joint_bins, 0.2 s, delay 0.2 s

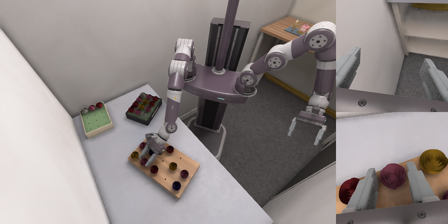R joints -9 31 54 58 -112 30 -43, 654 -199 84, 74 -35 -58, -43 -90 0, 46. L joints 76 30 -4 130 77 50 3, 304 484 175, 75 -8 -66, -40 -85 -35, 94. Torso joints 671. Base. Camera 929 93 904, -57 -29 -77, -39 92 -5

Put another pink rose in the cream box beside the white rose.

128 129 127 129 129 128 126 109 128 128 128 128 128 128 128 255 128 128 128 128
